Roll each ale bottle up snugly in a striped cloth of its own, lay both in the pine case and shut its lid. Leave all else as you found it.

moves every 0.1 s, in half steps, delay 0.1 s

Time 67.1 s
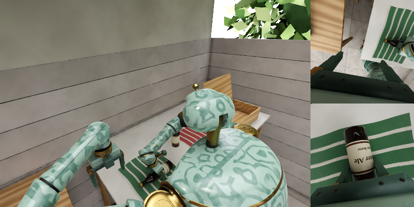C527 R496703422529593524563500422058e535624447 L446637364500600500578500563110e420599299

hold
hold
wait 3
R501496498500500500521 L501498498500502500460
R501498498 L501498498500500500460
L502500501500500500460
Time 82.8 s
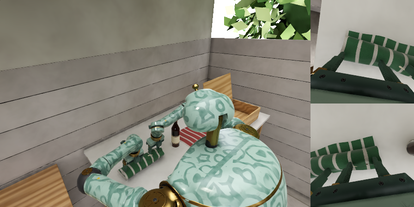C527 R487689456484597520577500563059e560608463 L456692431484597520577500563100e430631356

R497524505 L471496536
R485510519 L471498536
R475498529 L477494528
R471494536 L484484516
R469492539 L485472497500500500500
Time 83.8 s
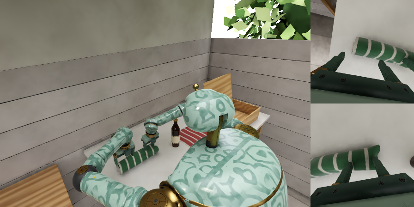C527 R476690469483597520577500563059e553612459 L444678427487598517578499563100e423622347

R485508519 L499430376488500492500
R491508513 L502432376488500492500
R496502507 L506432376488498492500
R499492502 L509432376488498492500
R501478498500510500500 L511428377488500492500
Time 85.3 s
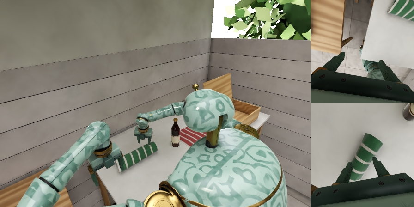C527 R469682467495598519594511469059e542611453 L446636364500600500578499563100e420599298

R471516471491568520500e493532496
R471520471491560520500
R474520475493546517500
R481514485498526511500
R493508493499512504500
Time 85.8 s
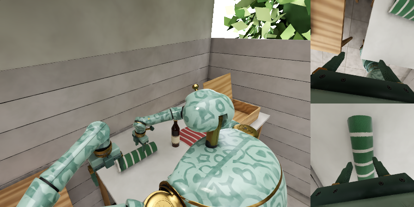C527 R463686461488598516566519427059e540617452 L446636364500600500578499563100e420599298

R499500497
hold
hold
hold
hold
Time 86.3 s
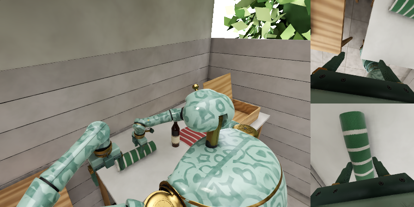C527 R462687460487598516562520424059e540618451 L446636364500600500578499563100e420599298

hold
hold
hold
hold
hold
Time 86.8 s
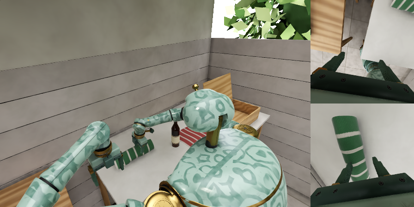C527 R462687460487598516562520424059e540618451 L446636364500600500578499563100e420599298

hold
hold
hold
hold
R492516512500500500540
R484534520
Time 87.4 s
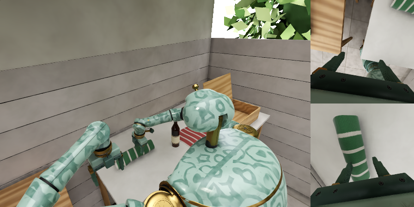C527 R462687460487598516562521424062e539619451 L446636364500600500578499563100e420599298

R484548520
R488552514
R493552510
R496546507
R498528503
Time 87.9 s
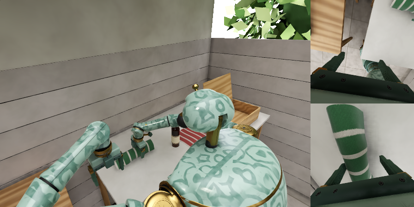C527 R458700464487598516562520424099e534628445 L446636364500600500578500563100e420599298

hold
hold
hold
R500500500500500500460
R500500500500500500460
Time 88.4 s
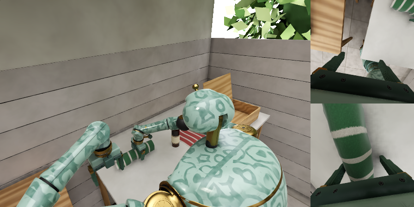C527 R458702465487598516562520424099e534629445 L446636364500600500578499563100e420599298

R501498498500500500460
R501498498502500501490
R501498498500500500490
R501498498499500502490
hold
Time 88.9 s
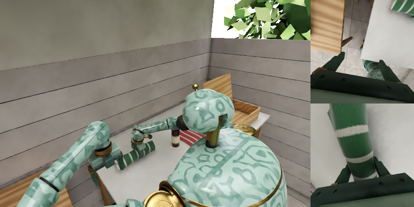C527 R458702465487598516562521424061e534629445 L446636364500600500578499563100e420599298

R501498498500500500500
hold
L501498498
hold
hold
hold
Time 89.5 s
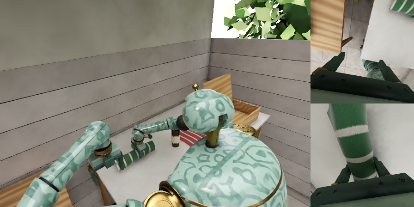C527 R458702465487598516562521424061e534629445 L446636364500600500578499563100e420598298

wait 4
R503468495
R508434491
R515394486
R525370478
R532360474
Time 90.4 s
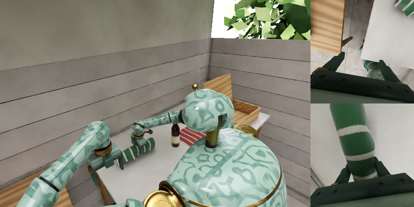C527 R461684462486598516562521424061e539616451 L446636364501600500578499563100e420599298

R539364471
R547370466
R555376462
R566382460
R576390459
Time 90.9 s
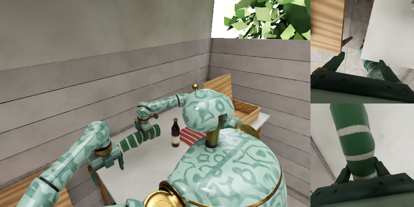C527 R472655454486598516562521424061e549598455 L446636364501600500578499563100e420599298

R586400459
R597410457
R607422456
R616436460
R622450466e599484511
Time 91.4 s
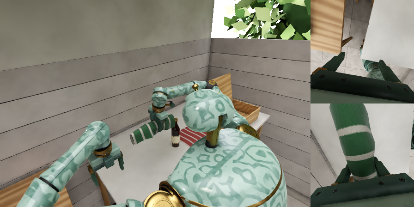C527 R499631442486598516562521424061e575581458 L446636364501600500578499563100e420599298

R622464474e600496510
R600480481e582500504
R571490488e560500500
R536494493e532500500
Re508498498
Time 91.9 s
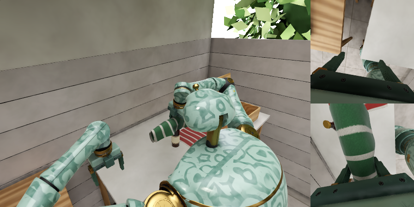C527 R521627438486598516561521424061e592581460 L446636364501600500578499563100e420598298

hold
hold
hold
hold
B500496500
B500487500
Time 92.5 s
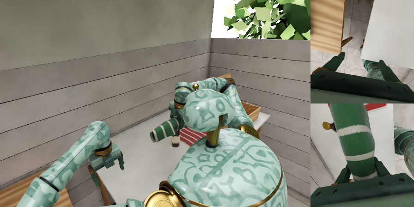C527 R521627438487598516562521424061e593581460 L446636364500600500578500563100e420598298

R504496501 B500475500
B500464500
B500455501
B500448501
B501445500
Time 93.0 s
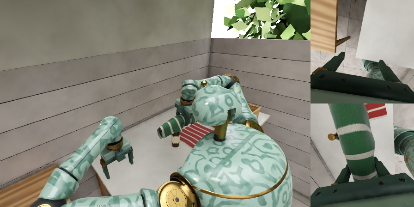C527 R533627447487598516562521424061e605581469 L457636373501600500577499563100e431598307

B501444500
B500448501
B500455501
B500464500
B500476500
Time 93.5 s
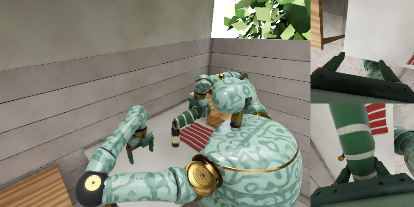C527 R554627464486598516562521424061e625581486 L479636391500600500577500563100e452598324

B500488500
hold
hold
B500499500
B500498500
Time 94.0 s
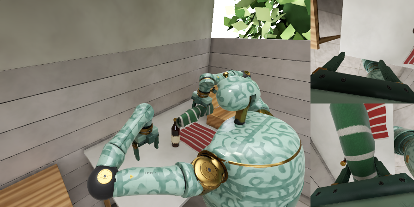C527 R558627468487598516562521424061e630581490 L483636394501600500577499563100e457598328

B500497500
B500497500
B500497500
B500496500
B500495500
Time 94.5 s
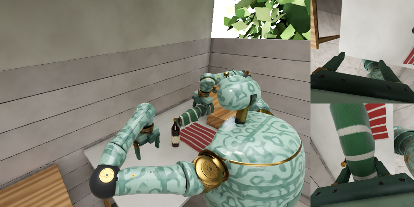C527 R559627469487598516562521424061e632581491 L484636395501600500577499563100e458598329

B500494500
B500493500
B500493500
B500493500
B500492500
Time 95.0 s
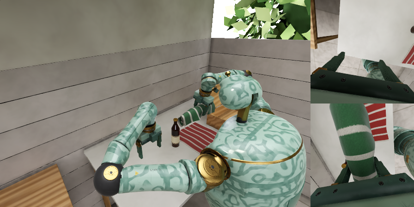C527 R562627471487598516562521424061e634581493 L487636397500600500577500563100e461598331

B500491500
B500491500
B500491500
B500490500
B500490500
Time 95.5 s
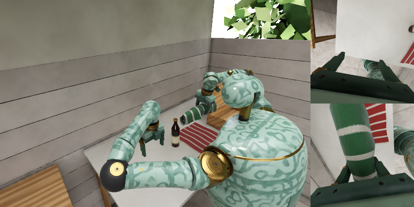C527 R566627474487598516562521424061e638581497 L491636400500600500577499563100e465598335

B500490500
B500489500
B500489500
B500489500
B500489500
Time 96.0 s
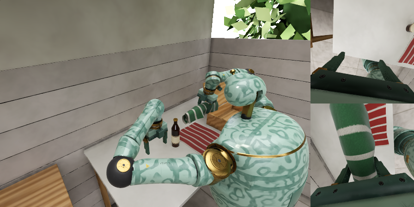C527 R570627477487598516562521424061e643581500 L495636404500600500577500563100e469598338

B500489501
B500489501
B500488500
B500488500
B500488500
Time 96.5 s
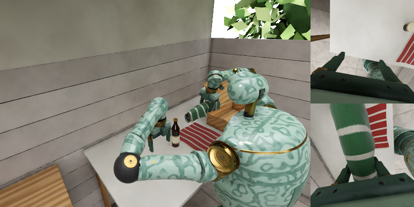C527 R575627481487598516562521424061e647581504 L500636407501600500577499563100e474598342

B500489500
B500489500
B500489500
B500489500
B500489500
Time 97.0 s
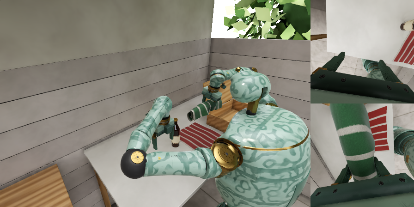C527 R579627485487598516562521424061e652581508 L504636411500600500577500563100e479598345

B500489500
B500490500
B500491500
B500491500
B500491500
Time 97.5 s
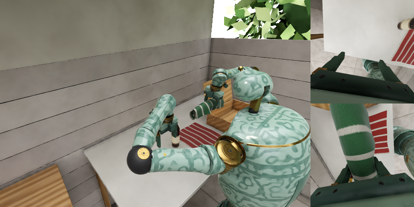C527 R583627488487598516562521424061e656581511 L508636414500600500577500563100e483598349

B500491500
B500492500
B500492500
B501493500
B501493500
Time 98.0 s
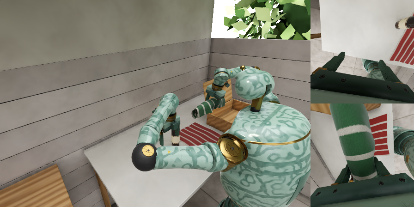C527 R587627491487598516562521424061e659581514 L512636417500600500577499563100e486598351

B500494500
B500495500
B500495500
B500495500
B500496500
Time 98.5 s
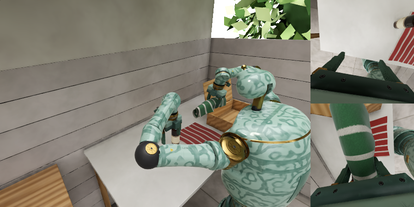C527 R589627493487598516562521424061e661581516 L514636419501600500577499563100e488598353

B500497500
hold
B500498500
hold
B500498500
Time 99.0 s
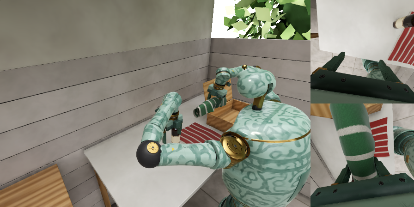C527 R590627494487598516562521424061e662581516 L515636420501600500577499563100e489598354

B500492500
B500480501
B500467501
B500456500
B500451500
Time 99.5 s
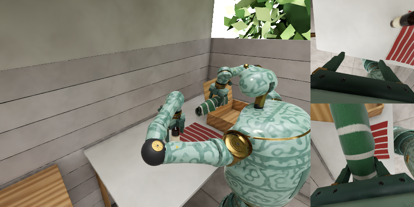C527 R595627498487598516562521424061e668581521 L520636424501600500577499564100e495598359

B500448501
B500450501
B500457500
B500468500
B500481500
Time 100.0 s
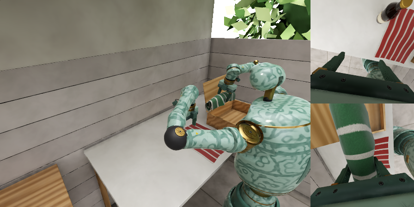C527 R616627515486598516562521424061e687581537 L541636441500600500577500564100e515598374

hold
hold
hold
hold
hold
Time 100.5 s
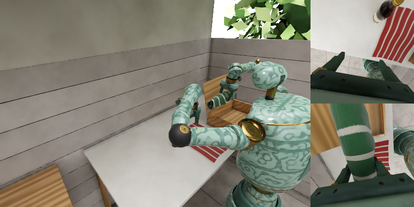C527 R619627517487598516562521424061e691581540 L544636443501600500577499564100e518598377

hold
hold
R524496514498500499500
R554498534497500498500
R586502555493502496500
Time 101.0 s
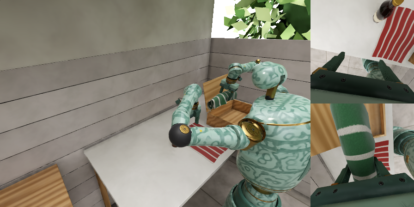C527 R622627519487598515562520424061e697583540 L544636443501600500577499564100e518598377

R602506567493502493500
R610514569491502489500
R612522571487502487500
R610532569484502484500
R608542566482502483500
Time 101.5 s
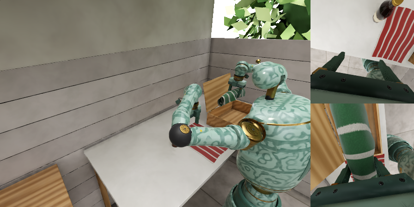C527 R648632537494600505562508422062e724596536 L544636443501600500577499564100e518598377

R604556561480502479500
R594570554479502478500
R575588543480502479500
R554598531485502483500
R530596516492502490500
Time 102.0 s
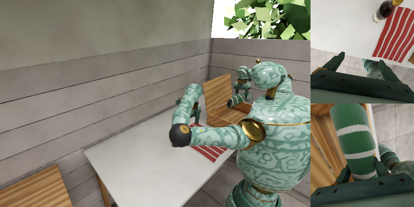C527 R670648550508599487560485422062e733605532 L544636444500600500577499564100e518598377

R511588505
R501582498
R499580497
R501580498e493510507
R500580500e486506510
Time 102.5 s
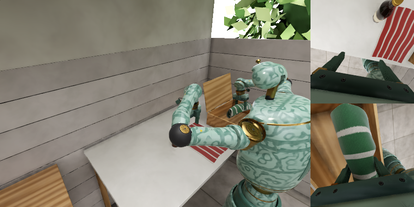C527 R674673552512598484559480422062e733612533 L544636443500600500577500564100e518598377

R502574497
R504568493501500498500
R508550488
R510534485
R513522485
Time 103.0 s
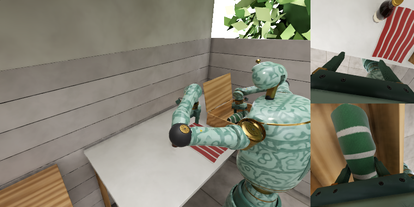C527 R675694551513598484559480422062e732615534 L544636444500600500577500564100e518598377

R513520485
R510518485
R509516487
R506508492497500501500
hold
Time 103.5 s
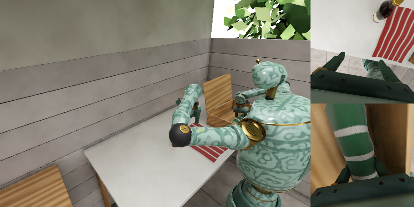C527 R678699548513598484559480422061e733616533 L544636444500600500577500564100e518598377

hold
hold
hold
R500496500
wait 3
R501500498500500500518
hold
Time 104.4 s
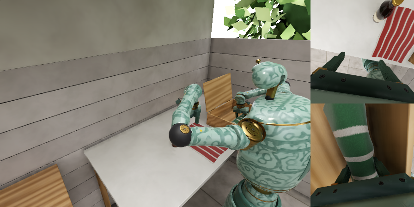C527 R678699548513598483559479422061e733616533 L544636443500600500577500564100e518598377

hold
hold
hold
hold
R501498498
R500484500
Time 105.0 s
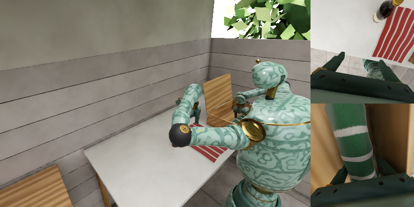C527 R678699548513598483559479422079e733616533 L544636443500600500577500564100e518598377

R498462503
R494440508
R492426509
R493410507500500500500
R497396505
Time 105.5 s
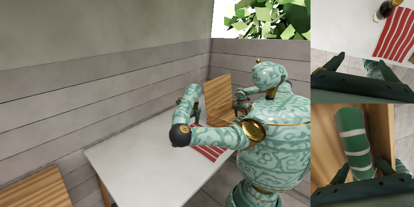C527 R677688549513598483559479422079e735615532 L544636443500600500577500564100e518598377

R494390498
R486392493499500502500
R453418480496504507500
R411454464491506513500
R382480454489508519500
